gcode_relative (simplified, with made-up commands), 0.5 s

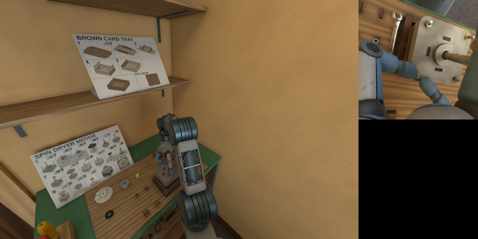R 541 -13 99, -40 6 -91, 15 99 1, 12, tips 0 -16 128, 118 0 143, 0 15 128, -119 0 143. Base. Camera 24 129 728, 80 -33 -50, -38 -93 0

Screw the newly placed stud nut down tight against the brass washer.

G91 G1 X1.4 Y-1.6 Z-0.8 A0.3 B0.3 C13.0 S11.7
M100 (index) 3.4 0.0 -2.9
M100 (ring) -2.1 0.0 -2.3
